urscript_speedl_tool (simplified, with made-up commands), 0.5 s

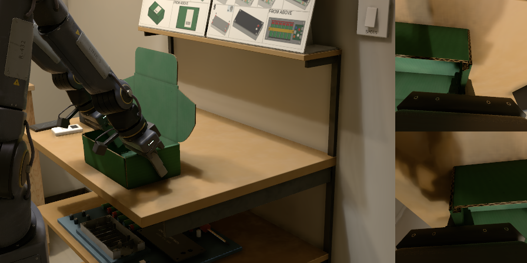R -103 480 1231, 39 87 28, -58 0 81, 9. L -229 466 1411, 40 87 30, -59 -1 81, 9. Base. Camera 1287, -1 30 95, 100 3 0

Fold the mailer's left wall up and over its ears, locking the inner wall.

right: speedl(in_tool([0.002, 0.001, 0.003, 0.00, -0.01, 0.00]), a=5)
right: rq_move(199)
left: speedl(in_tool([0.018, 0.000, 0.030, 0.00, -0.01, 0.00]), a=5)
left: rq_move(236)
set_base([0.000, 0.000, 0.000])
